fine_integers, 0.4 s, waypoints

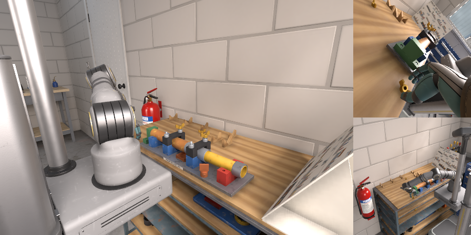R 313 365 43, 0 0 -100, 6 -100 0, 34, tips 12 16 105, 18 63 105, 3 63 105. Base. Camera -129 -468 411, 63 72 -28, 74 -67 -4
31341,36512,4298,-31378,-990,35,3391,1249,1610,10469,1760,6255,10526,343,6268,10530,0,0,0

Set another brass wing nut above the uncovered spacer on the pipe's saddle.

31386,36544,2512,-31357,-997,36,3376,1261,1588,10470,1755,6224,10522,348,6234,10524,1,-24,1
